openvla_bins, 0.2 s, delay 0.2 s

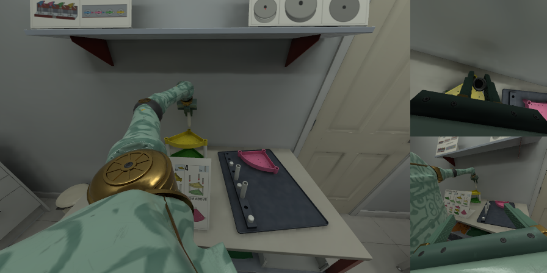R 345 274 40, -40 -42 81, 90 -36 26, 110. L -103 -143 871, -1 45 89, 100 1 1, 22. Base. Head 66 32. Camera 637, 0 -85 -53

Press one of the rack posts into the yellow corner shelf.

128 128 128 128 128 128 255 128 128 129 128 128 128 29 128 128 128 128 128
